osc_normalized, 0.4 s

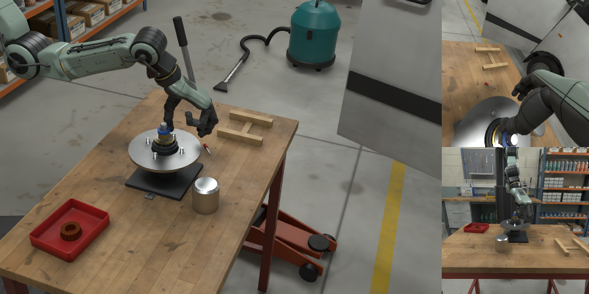R 683 -175 145, -14 -2 -99, 98 15 -14, 60, tips 28 16 149, 31 96 150, 8 95 150, -14 48 79. Base. Camera 680 -1312 898, 7 81 -58, 100 -6 4

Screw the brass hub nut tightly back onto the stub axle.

[-0.030, -0.125, -0.003, 0.001, 0.007, 0.042, 0.00, -0.028, 0.002, -0.002, 0.000, 0.000, 0.000, 0.000, 0.000, 0.000, 0.000, 0.000, 0.000, 0.001, 0.000, -0.002]
